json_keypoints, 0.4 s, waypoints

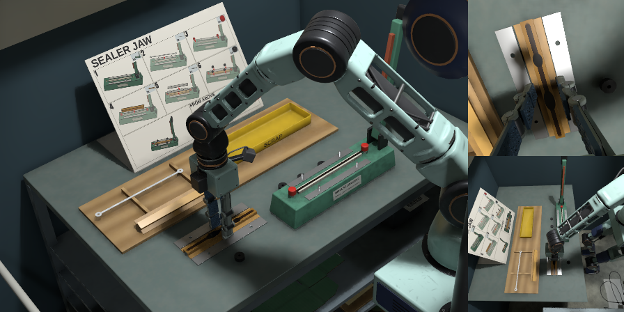R 494 226 27, 0 0 -100, -100 -1 0, 34. Base. Camera -523 875 1151, 65 -45 -61, -61 -79 -8
{"arm": {"points": [493.8, 226.8, 146.9, 520.9, 226.6, 26.9, 466.8, 226.1, 26.9]}, "base": [0.0, 0.0, 0.000]}

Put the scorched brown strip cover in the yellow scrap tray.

{"arm": {"points": [493.7, 226.8, 148.0, 508.6, 226.4, 28.0, 478.9, 226.1, 28.0]}, "base": [0.1, -0.1, 0.000]}
